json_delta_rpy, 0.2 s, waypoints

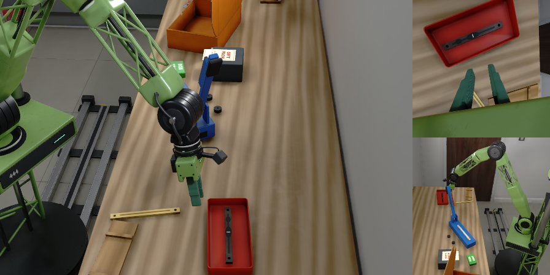R 848 -26 102, 25 -14 -96, 40 -89 23, 29. Base. Camera 1395 -842 1088, -42 66 -62, 85 53 -2

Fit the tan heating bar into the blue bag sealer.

{"arm": {"position": {"x": -15.6, "y": -2.5, "z": 3.7}, "rotation": {"roll": 7.8, "pitch": -1.1, "yaw": -17.9}}}
